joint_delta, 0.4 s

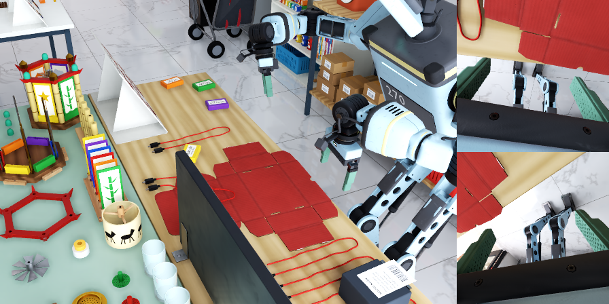R joints 71 78 -40 114 104 -85 51, 417 -355 144, 0 40 -91, -33 -86 -38, 110. L joints 120 45 -90 115 95 -85 71, 451 164 157, 0 -11 -99, 1 -99 11, 110. Torso joints 409. Base. Camera 1136 1113 987, -30 -77 -56, -94 35 1

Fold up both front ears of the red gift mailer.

R666392335509469495567500 L501500501500501499500500
